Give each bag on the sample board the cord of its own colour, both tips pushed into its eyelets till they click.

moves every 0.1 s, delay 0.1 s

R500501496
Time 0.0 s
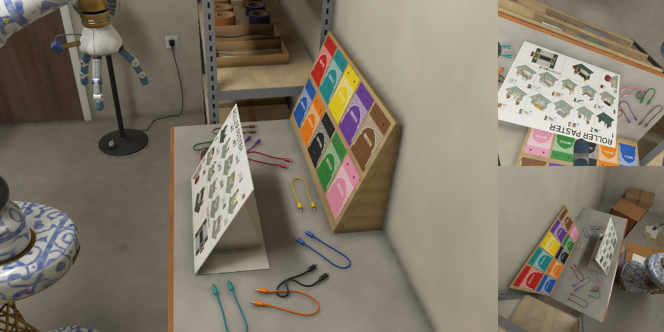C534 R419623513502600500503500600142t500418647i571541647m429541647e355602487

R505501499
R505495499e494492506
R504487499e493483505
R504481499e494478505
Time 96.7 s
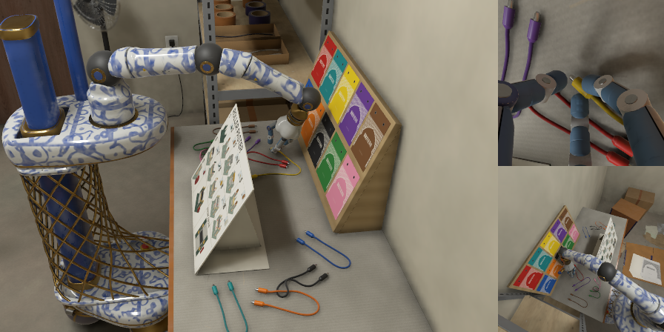C534 R522729617464588531563547439015t500477646i509505650m487506650e470644602

R492498510490527497500e487456501
R493498512491529497500e487461506
R494498513492530496500e487464512
R495498514493530496500
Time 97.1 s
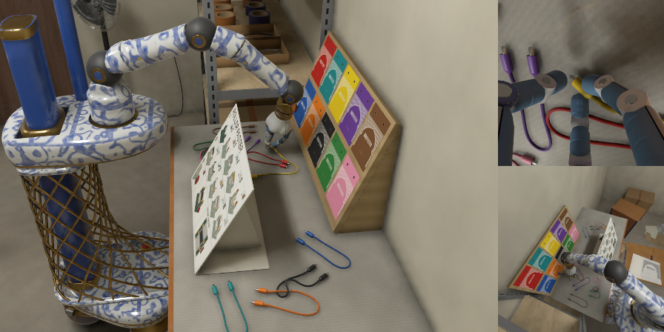C534 R519729622481594530534535412015t500477646i509505650m487506650e465625603

R495498513494530496500
R495498514496530495500
R495498514498531495500
R494498514499531495500
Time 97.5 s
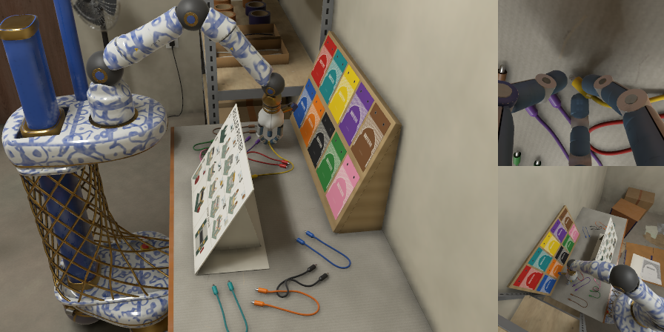C534 R517729629501596527491527404015t500477646i509505650m487506650e460612610

R495498514500530495500
R496499513501530495500
R498500512503530495500
R502502510504530494500
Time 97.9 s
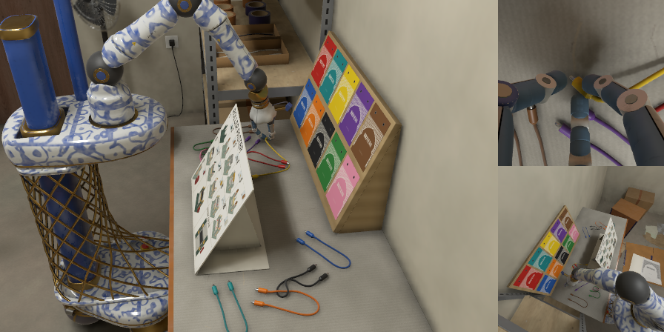C534 R516728634520595523450530419015t500477646i509505650m487506650e454604616

R507503507505529493500
R510504506507529493500
R511505505508528494500
R510507504507523494500
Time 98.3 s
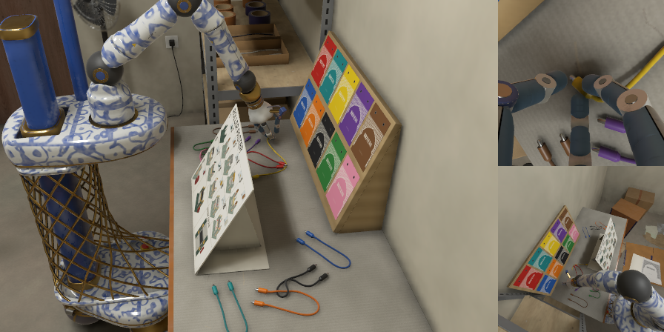C534 R520730637538591518423542453015t500477646i509505650m488506650e454604614

R509508503506518495500
R507506502504510497500
R504505502
R503505502i494501498
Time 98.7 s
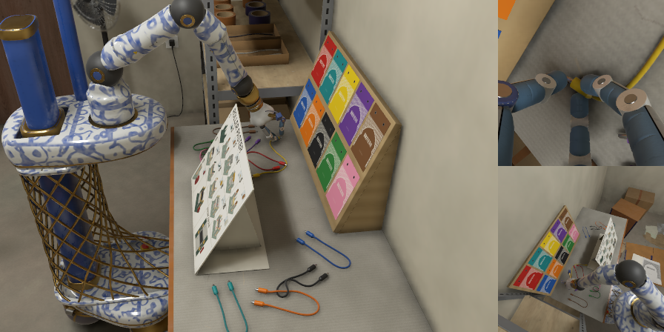C534 R523732638547587515417549474014t500477646i508503649m488505650e457609604

hold
Ri494503499
Ri495503499
Rt500504500i502502500m499502500
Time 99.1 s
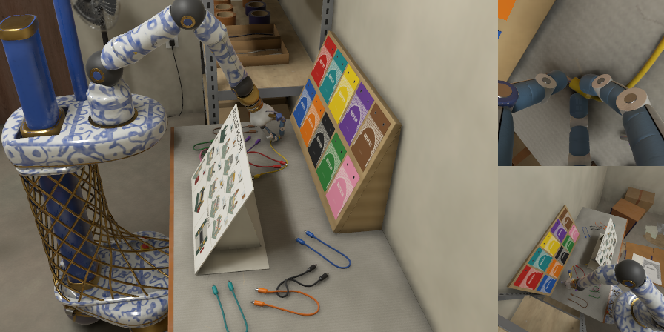C534 R523732638547587515417549474014t500477646i509502649m488504649e457609604

Ri509505500m493504500
Rm491505500
Ri508507499m489507501
Ri511508501m488508504
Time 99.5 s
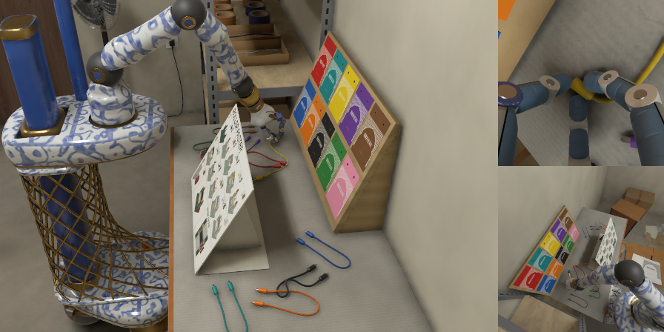C534 R524733639547587515417549474016t500481646i514504648m486505647e457610604

Ri510509503m491508505
Ri506506504m498505504
R499503501500499500500i496501502m503503502
Ri489497501m506502502
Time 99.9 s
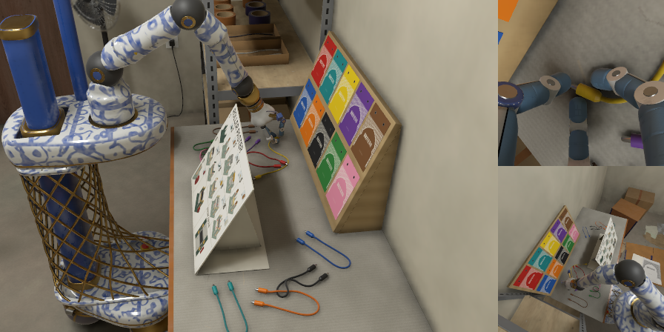C534 R524732639548587515417550474022t500481646i519508648m484506649e457610604

Ri489498500m507503501
R501504500
Ri504502500m497503500
Ri507503501m494506500
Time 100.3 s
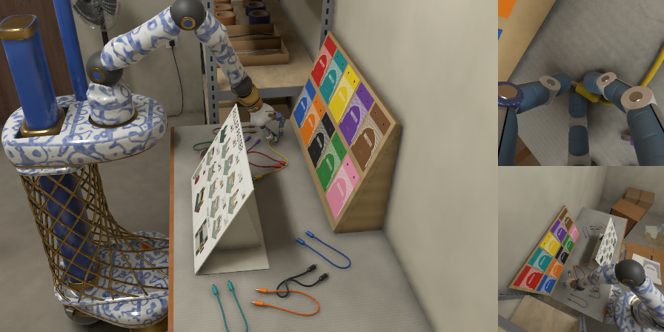C534 R523732639548587515417550474014t500481647i512504649m488503650e457610603

Ri510505501m492509500
Ri512506502m491511501
Ri512508503m491512503
Ri510508504m493511504
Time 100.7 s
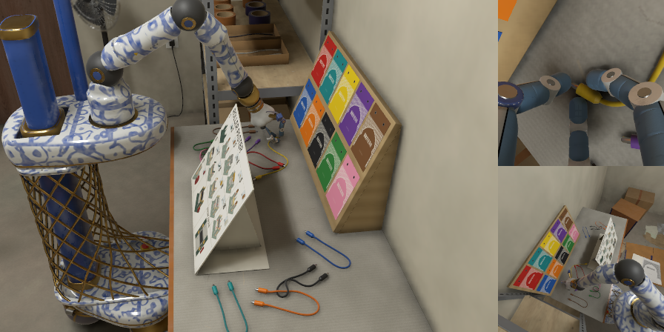C534 R524732639548587515417550474020t500481646i517505648m484507647e457610603

Ri502507504m501506503
Ri495504502m507502501
Ri490503501m511499500
hold
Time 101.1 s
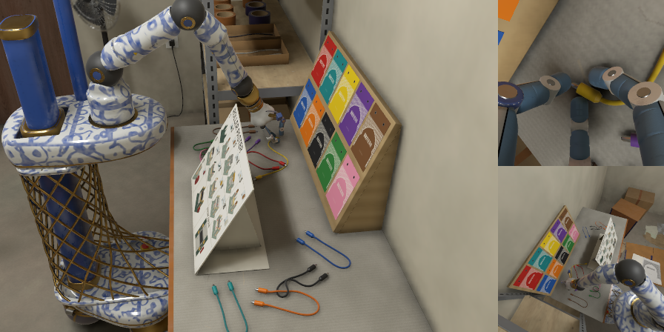C534 R523732638548587515417550474020t500481647i518505650m486507649e457610603

Ri498502500m496499502
Ri501504499m489500502
Ri501506499m484501503
Ri502508500m483505503
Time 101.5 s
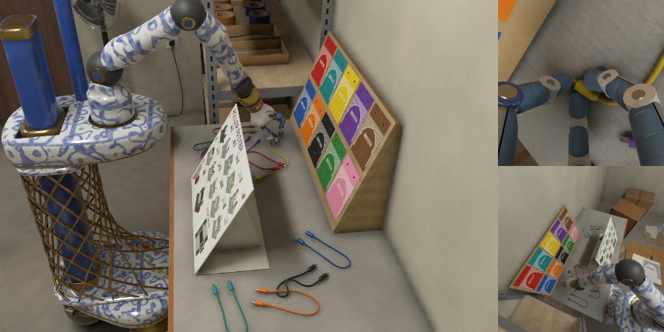C534 R524732638548587515417550474016t500481646i514504648m486503649e457610603

Ri503510501m485509503
Ri503510503m491513503
hold
hold
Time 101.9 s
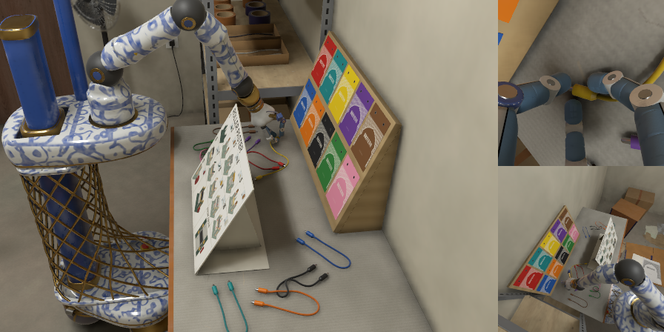C534 R524732638548586515417550474023t500481646i514508648m478504649e457610603

Ri501497502m513503500
Ri500494502m516506500
Ri499492501m518510500
Ri500496501m516511499
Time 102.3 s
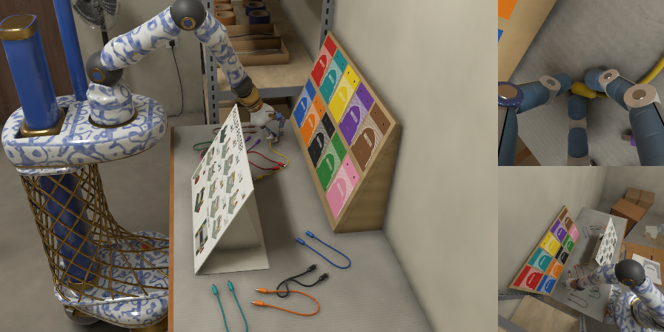C534 R523732639548587515417550474015t500481646i515503650m488504649e457610603

Ri499501501m509512500
Ri497506499m500514501
Ri496512498m493513501
Ri497517498m493509500
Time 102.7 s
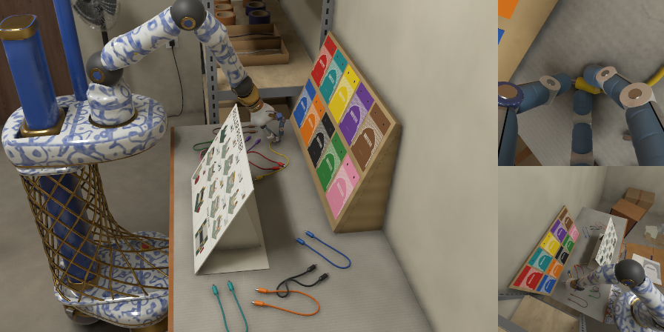C534 R524732639548586515417550474014t500481646i517502650m493506649e457610603

Ri497518497m491506499
Ri497516498m487505501
Ri499512501m484503503
Ri499503503m486499504
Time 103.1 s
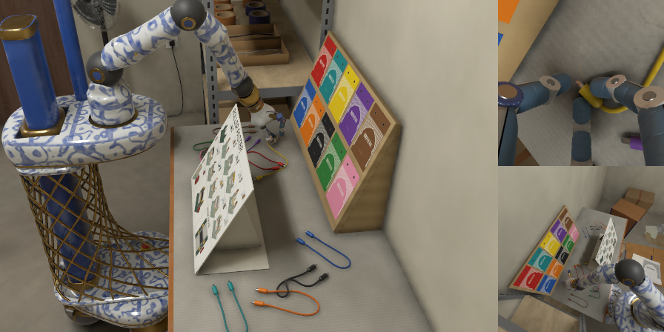C534 R524732638548586515417550474019t500481646i511512645m485509647e457610603

Ri497493502m495494503
Ri497485500m506492500
Ri500481499m510497500
Ri506501502m507506501
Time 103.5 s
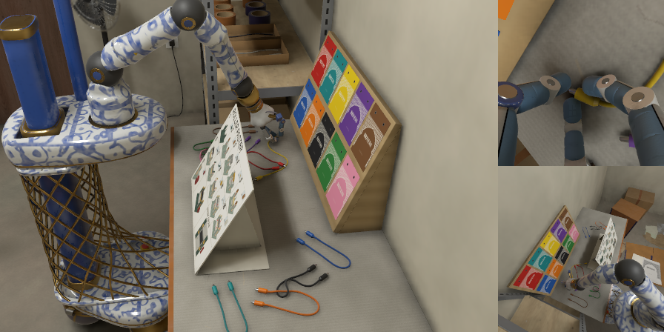C534 R523733639547587515417550474015t500481646i509502647m481500649e457610603

Rm507513502
Rm504518502
Ri504509502m501520502
Ri504509502m497522502
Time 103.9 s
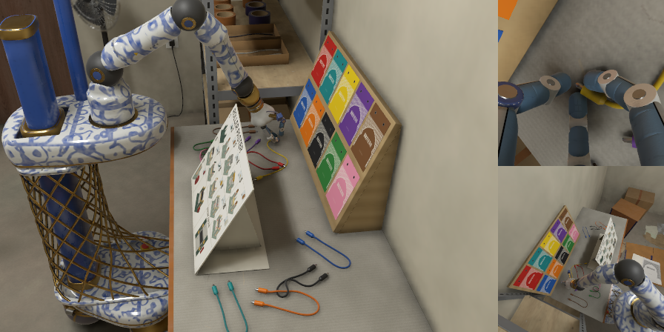C534 R524732639548587515417550474015t500481646i514504649m489504649e457610603

Ri504510503m493522503
Ri504509503m489520504
Ri504507503m485516505
Ri504505503m482512505
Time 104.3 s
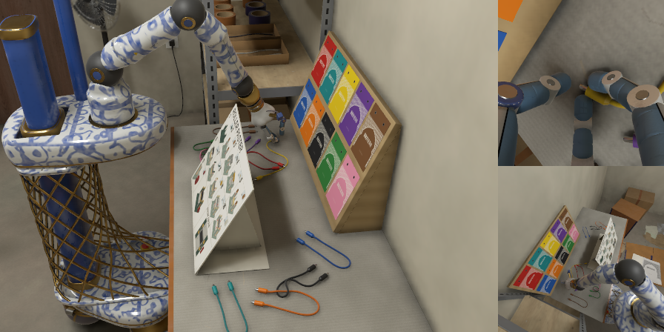C534 R524732639548586515418550474018t500481646i515508649m488509648e457610603

Ri505503503m481508505
hold
hold
hold
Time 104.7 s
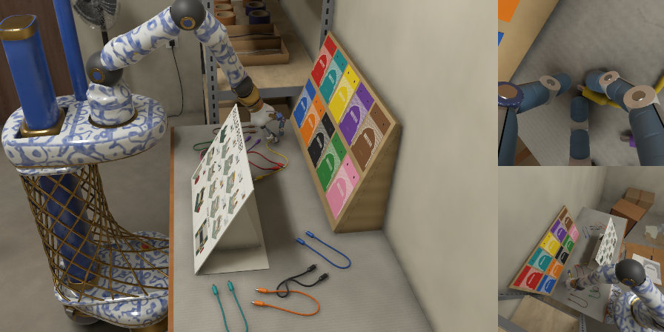C534 R524732638548587515417550474018t500481646i514506650m484507649e457610603

hold
hold
hold
hold
